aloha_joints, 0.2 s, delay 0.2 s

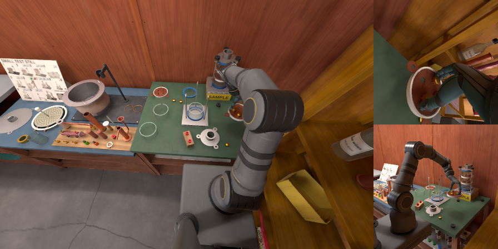R joints 2 21 5 96 -36 84 111, 439 -85 166, -17 1 -99, -18 -98 2, 67, tips 13 0 105, 18 79 106, 3 80 106. Torso joints 508. Base. Camera 10 163 667, 54 3 -84, 6 -100 0
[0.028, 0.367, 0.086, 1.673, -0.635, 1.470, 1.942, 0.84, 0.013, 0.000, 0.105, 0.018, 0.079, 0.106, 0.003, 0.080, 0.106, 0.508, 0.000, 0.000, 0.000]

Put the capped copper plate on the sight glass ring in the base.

[-0.006, 0.245, 0.139, 1.705, -0.710, 1.412, 1.701, 0.65, 0.013, 0.017, 0.106, 0.017, 0.068, 0.107, 0.003, 0.074, 0.106, 0.508, 0.000, 0.000, 0.000]
